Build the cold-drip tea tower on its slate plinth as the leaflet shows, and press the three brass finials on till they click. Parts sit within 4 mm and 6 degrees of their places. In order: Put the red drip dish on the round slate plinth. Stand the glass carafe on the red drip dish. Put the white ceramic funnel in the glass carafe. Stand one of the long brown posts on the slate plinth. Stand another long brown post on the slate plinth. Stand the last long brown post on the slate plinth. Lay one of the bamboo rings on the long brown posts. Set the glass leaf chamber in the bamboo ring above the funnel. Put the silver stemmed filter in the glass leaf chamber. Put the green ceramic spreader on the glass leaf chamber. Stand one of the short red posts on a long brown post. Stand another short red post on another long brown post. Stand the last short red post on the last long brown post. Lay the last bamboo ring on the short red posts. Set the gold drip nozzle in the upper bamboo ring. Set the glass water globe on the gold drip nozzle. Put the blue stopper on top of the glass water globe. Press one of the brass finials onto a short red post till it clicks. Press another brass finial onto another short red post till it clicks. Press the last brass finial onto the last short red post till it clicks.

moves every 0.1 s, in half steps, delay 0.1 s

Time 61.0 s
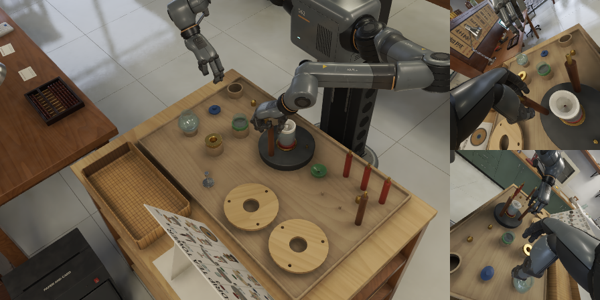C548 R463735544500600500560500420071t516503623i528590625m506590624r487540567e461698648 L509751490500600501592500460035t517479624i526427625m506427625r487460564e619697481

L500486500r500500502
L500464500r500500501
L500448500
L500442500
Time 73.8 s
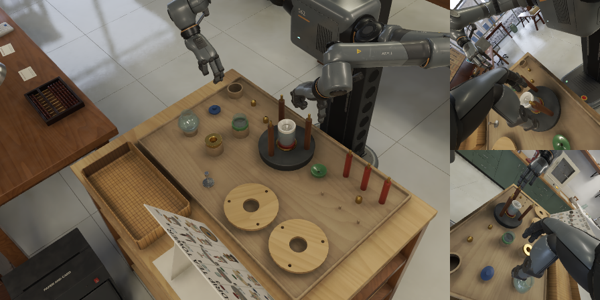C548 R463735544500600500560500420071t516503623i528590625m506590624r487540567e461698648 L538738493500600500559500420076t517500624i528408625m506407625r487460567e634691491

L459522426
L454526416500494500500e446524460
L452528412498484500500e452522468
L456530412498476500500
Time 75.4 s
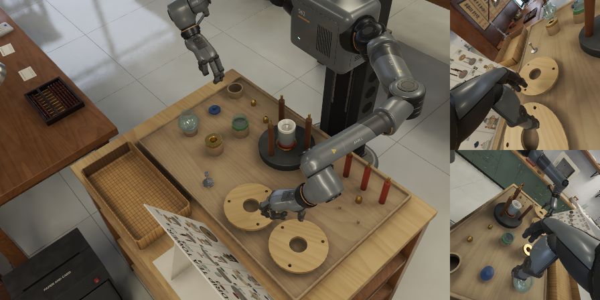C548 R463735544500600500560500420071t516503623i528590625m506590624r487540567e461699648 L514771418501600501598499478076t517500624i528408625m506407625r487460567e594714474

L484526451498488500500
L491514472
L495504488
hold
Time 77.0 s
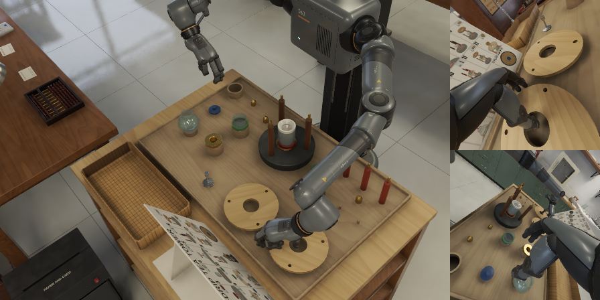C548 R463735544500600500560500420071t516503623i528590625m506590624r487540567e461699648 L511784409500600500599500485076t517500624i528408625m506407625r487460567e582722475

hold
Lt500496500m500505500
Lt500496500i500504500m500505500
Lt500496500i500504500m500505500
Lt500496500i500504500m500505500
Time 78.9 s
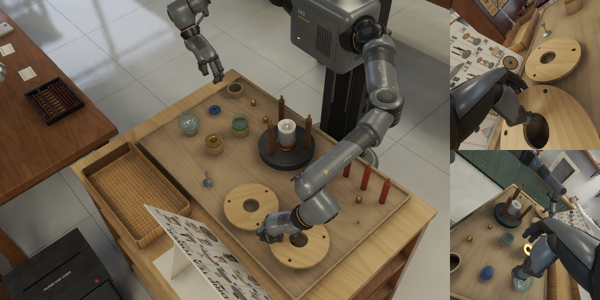C548 R463735544500600500560500420071t516503623i528590625m506590624r487540567e461698648 L511776413500600500599500484051t516488624i527420625m506420624r487460561e593715474

L508436584500512498500t505462490r500499497
L506432588500514500500
L504430588502514500500
L502432586502512500500r500499499
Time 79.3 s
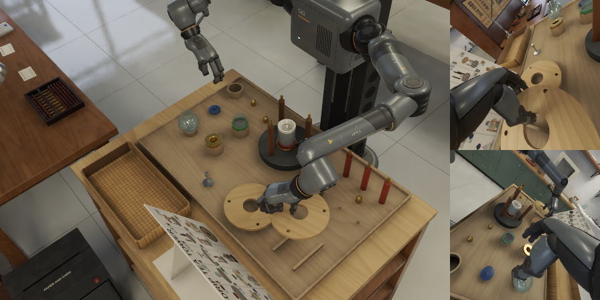C548 R463735544500600500560500420071t516503623i528590625m506590624r487540567e461699648 L512765429500600499597500476051t516488624i527420625m506420624r487459558e604709475

L500432586502512500500
L500432586502514500500
L500432586502514500500e525470513
L498434588500512500500e521470513
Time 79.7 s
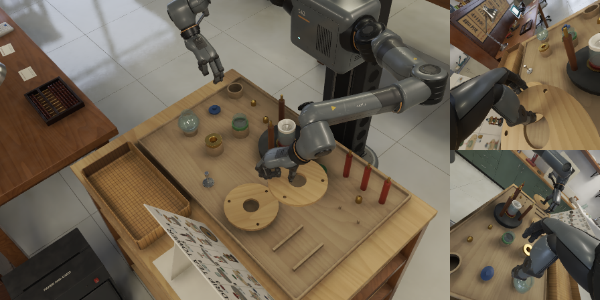C548 R463735544500600500560500420071t516503623i528590625m506590624r487540567e461698648 L513749450500600500594500466051t516488624i527420625m506420624r487458557e614701478

L498440592500512500500
L498446594502512500500
L497454598502514500500
L497464600502514498500
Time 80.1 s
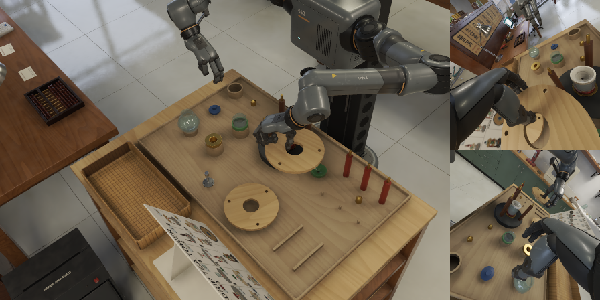C548 R463735544500600500560500420071t516503623i528590625m506590624r487540567e461699648 L512736470499600500591501458051t516488624i527420625m506420624r487458557e618696481

L497478602502512498500
L499490606500512500500
L501504606500512500500
L503516598500512500500
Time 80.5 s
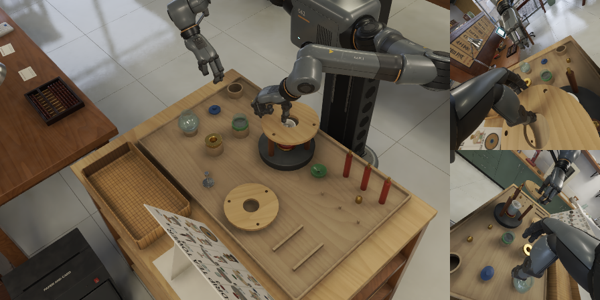C548 R463735544500600500560500420071t516503623i528590625m506590624r487540567e461699648 L511733493500600500586500449051t516488624i527420625m506420624r487458557e619695481

L504522580502510500500
L503520554
L501514530
L501508512
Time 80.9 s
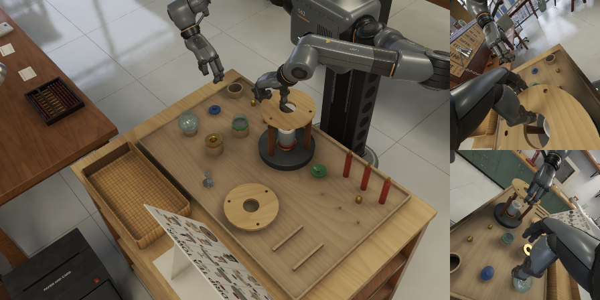C548 R463735544500600500560500420071t516503623i528590625m506590624r487540567e461699648 L512737508500600501583501444051t516488624i527420625m506420624r487458557e618695481

hold
hold
hold
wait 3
L500502502496500500500
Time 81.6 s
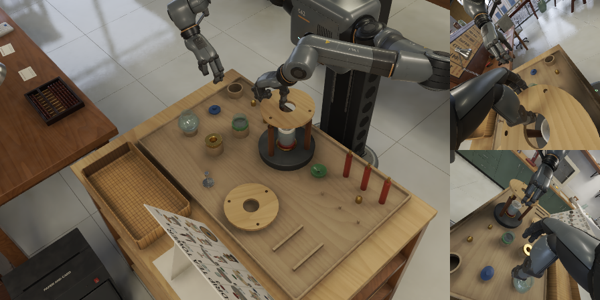C548 R463735544500600500560500420071t516503623i528590625m506590624r487540567e461699648 L512738509500600501583501445051t516488624i527420625m506420624r487458557e618695481

L500504504
hold
L500500502498500498500t506462490r500499500
hold
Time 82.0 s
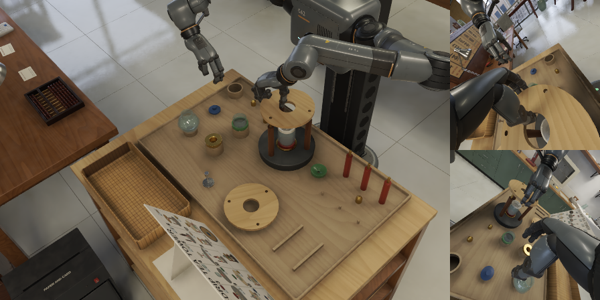C548 R463735544500600500560500420071t516503623i528590625m506590624r487540567e461699648 L512738509500600500583500445051t516488624i527420625m506420624r487458557e618695481

hold
hold
hold
hold
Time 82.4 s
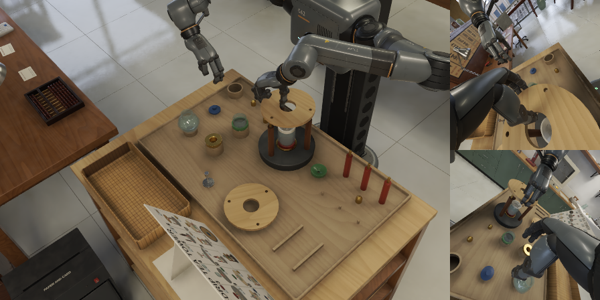C548 R463735544500600500560500420071t516503623i528590625m506590624r487540567e461699648 L512738509500600499583499445051t519488624i527420625m506421624r486457557e618695481

L500500498500502500500t502462490
L498500498500504500500
hold
hold
hold
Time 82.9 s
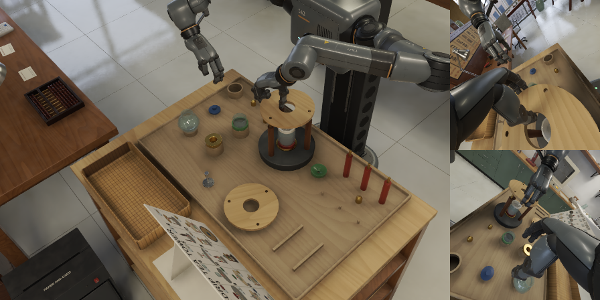C548 R463735544500600500560500420071t516503623i528590625m506590624r487540567e461699648 L511739509500600499582500443051t518488624i527421625m506421624r486457557e617696481

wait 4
L502504500
L502510502
L500508502
hold
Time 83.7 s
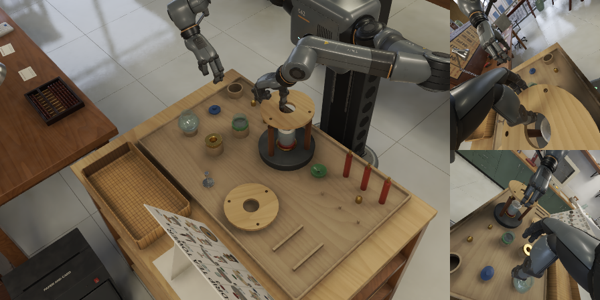C548 R463735544500600500560500420071t516503623i528590625m506590624r487540567e461699648 L512740509500600499582499443051t518488624i527421625m506421624r486457557e618696481

L500500500
hold
hold
hold
L500510500
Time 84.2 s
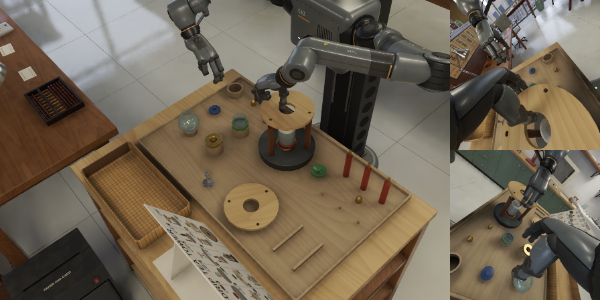C548 R463735544500600500560500420071t516503623i528590625m506590624r487540567e461699648 L511740509500600499582499443051t518488624i527421625m506421624r486457557e618696481

L500522500e502498500
L500524500e502498500
L500518500
L502510502
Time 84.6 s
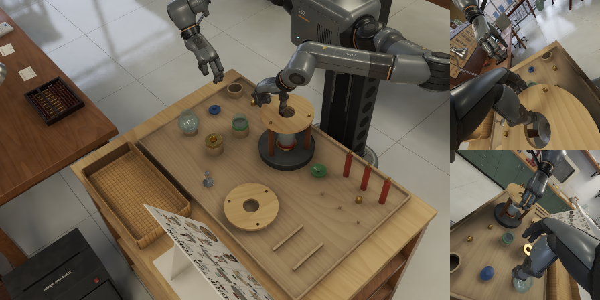C548 R463735544500600500560500420071t516503623i528590625m506590624r487540567e461698648 L511744509500600499582499443051t518488624i527421625m506421624r486457557e618696481

Lt502462490
hold
L500500500
hold
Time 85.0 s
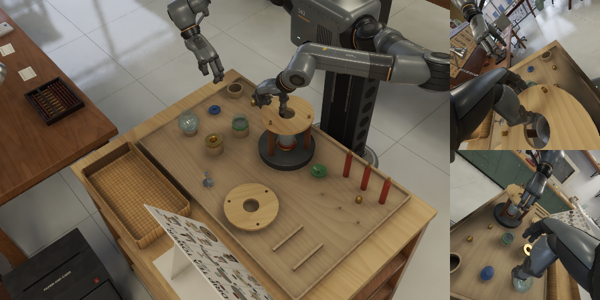C548 R463735544500600500560500420071t516503623i528590625m506590624r487540567e461698648 L512745509500600499582499443051t516488624i527421625m506421625r486457557e618696481

hold
Rt501502500i500499500m500499500 Lt501480497i499510499m500510498
Rt501509500i500496500m500496500r500500499 Lt501500500i500501500m500501500
Rt500503500i500498500m500498500r500500501 Lt500501500i500499500m500499500
Rt500507500i500496500m500496500r500500499 Lt500501500i500498500m500498500
Rt500499500i500499500m500499500r500500501 Lt500501500i500497500m500498500
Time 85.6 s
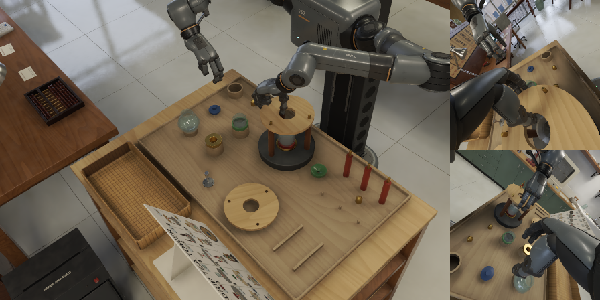C548 R463735544500600500560500420063t517508623i527588625m506587624r487540567e461698648 L512745509500600499582499443055t517491624i527419625m506419625r486457557e618696481

Lt500501500i500497500m500497500
Lt500507500i501492500m500492500r500501504
Lt500510500i501488500m500488500r500501505
Lt500508500i501491500m500491500r500501505
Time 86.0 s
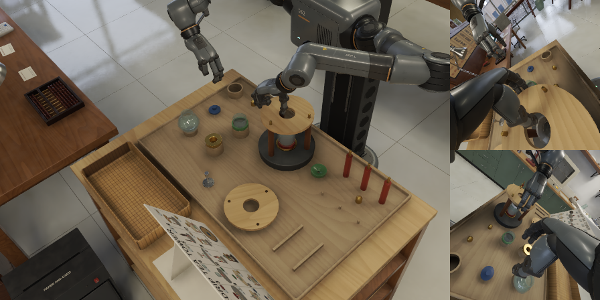C548 R463735544500600500560500420062t517507623i527586625m506586624r487540567e461698648 L512745509500600499582499443065t516495624i527413625m506414625r487458559e618696481

Lt500503500i500496500r500501505
Lr500501505
Lr500501504
L500490500
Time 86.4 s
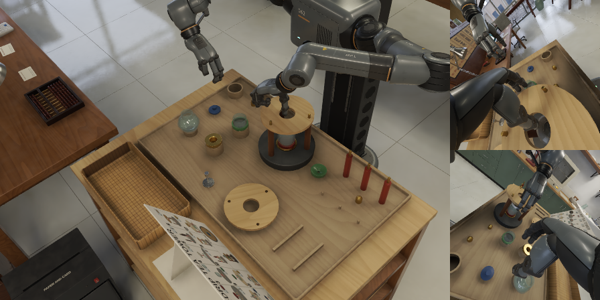C548 R463735544500600500560500420062t517507623i527586625m506586624r487540567e461698648 L512745509500600499582499443077t516500624i528407625m506407625r487459565e618696481

L500474500
R504500498 L506466496
R510502492 L515472487
R521508483 L531476471500498500500
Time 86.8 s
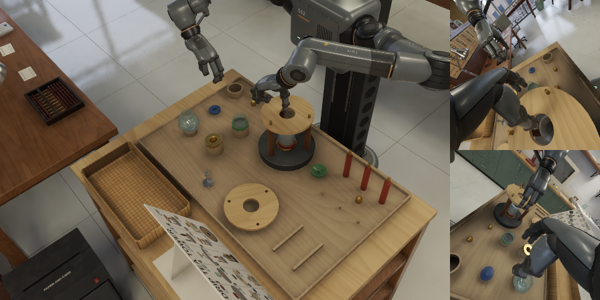C548 R464735543500600500560500420062t517507623i527586625m506586624r487540567e461698648 L513740508500600499582499443076t516500624i528407625m506407625r487459566e619695482

R533520470 L550474452502496500500
R544532460498500498500 L565472439502492500500
R554542453 L575476432500490500500
R556550451e494510460 L579480428500490500500
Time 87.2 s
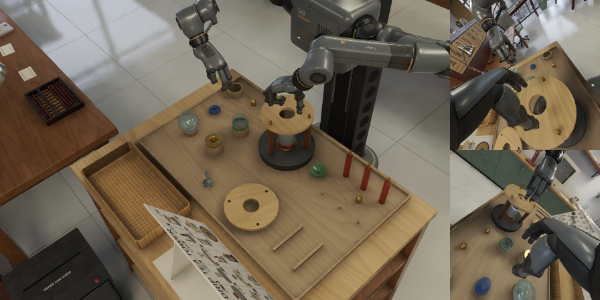C548 R471740537501600500560499420062t517507623i527586625m506586624r487540567e460700644 L524735498500600500585500447076t516500624i528407625m506407625r487459566e629692487

R556556451498500500500e494514458 L579488426500490498500
R548560458e494520466 L577502426502490498500
R539568468498500498500e497522470 L577516426502490498500e538498540
R523562479 L575520426500490498500
